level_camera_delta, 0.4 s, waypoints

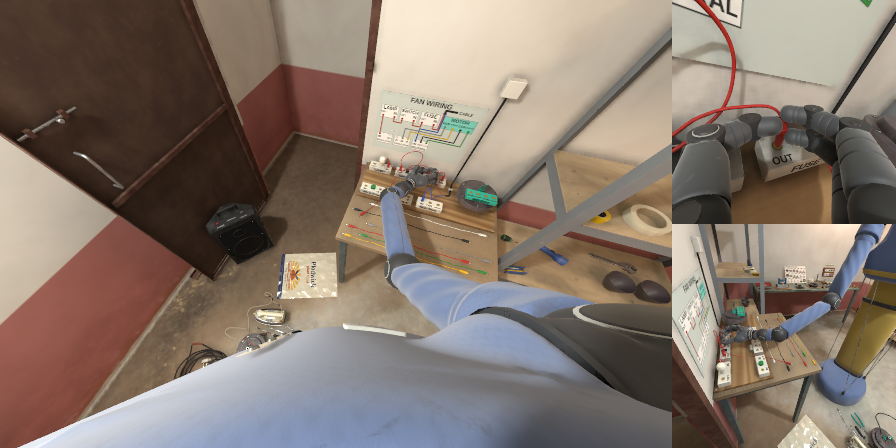R 507 873 892, 74 16 66, 68 -24 -70, 0, tips 0 -13 157, 15 5 160, -15 11 159. Base. Camera 1734, 0 85 53, 100 0 0

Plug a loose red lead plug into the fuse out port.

R499517498500500501501t500515491i500486491m500486492 B500500500
